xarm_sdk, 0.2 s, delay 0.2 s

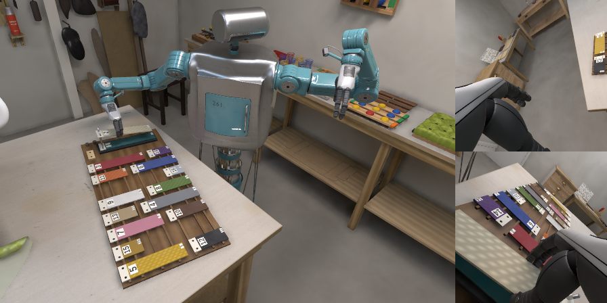R 181 -517 94, 0 0 -100, 74 67 0, 52, tips 14 11 124, 21 77 125, 4 78 125. L 314 411 450, 0 0 -100, -100 0 0, 96, tips 15 12 123, 21 -106 124, 4 -106 125. Base. Camera 1329 229 937, -79 -14 -59, -22 97 5
right.set_servo_cartesian([180.8, -517.1, 93.5, 179.9, 0.1, 132.1])
right.set_gripper_position(461)
right.move_thumb(14.4, 10.5, 124.4)
right.move_index(20.9, 77.4, 125.4)
right.move_middle(4.4, 77.8, 125.4)
left.set_servo_cartesian([314.4, 411.3, 450.1, 179.9, -0.2, -90.0])
left.set_gripper_position(850)
left.move_thumb(15.1, 12.0, 123.1)
left.move_index(21.2, -105.7, 124.2)
left.move_middle(4.1, -106.2, 125.3)
base.move(0.0, 0.0, 0.0)

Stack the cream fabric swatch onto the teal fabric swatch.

right.set_servo_cartesian([180.6, -517.3, 41.5, 180.0, 0.1, 132.1])
right.set_gripper_position(329)
right.move_thumb(15.4, 38.7, 119.5)
right.move_index(21.0, 60.3, 122.2)
right.move_middle(4.0, 67.1, 123.2)
left.set_servo_cartesian([314.5, 411.3, 450.1, 179.9, -0.2, -90.0])
